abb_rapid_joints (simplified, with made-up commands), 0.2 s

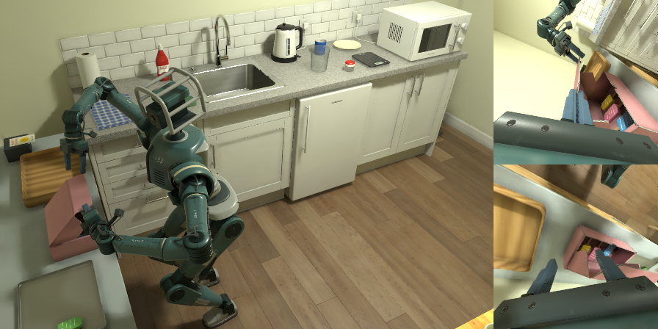R joints 135 44 -110 110 -59 71 25, 424 -117 1003, 21 27 -94, -61 79 10, 71. L joints 103 77 -106 115 4 43 6, 421 156 1010, 17 -99 -2, -18 -1 -98, 2. Torso joints 244. Base. Camera 390 1397 2000, -35 -73 -59, -90 44 0
T_ROB_R: MoveAbsJ [134.9,43.6,-110.2,110.4,-59.4,71.3,25.1], v10, fine, tool0;
T_ROB_R: g_MoveTo 71.2;
T_ROB_L: MoveAbsJ [103.4,77.1,-106.0,115.0,4.2,43.1,5.5], v10, fine, tool0;
T_ROB_L: g_MoveTo 1.9;
Set_torso [243.7];
Set_base [0.0,0.0,0.0];

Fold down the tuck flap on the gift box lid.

T_ROB_R: MoveAbsJ [130.6,38.4,-106.0,99.2,-51.8,80.9,8.1], v300, fine, tool0;
T_ROB_R: g_MoveTo 85.0;
T_ROB_L: MoveAbsJ [96.3,77.3,-102.3,114.9,7.7,43.7,-16.5], v150, fine, tool0;
T_ROB_L: g_MoveTo 0.0;
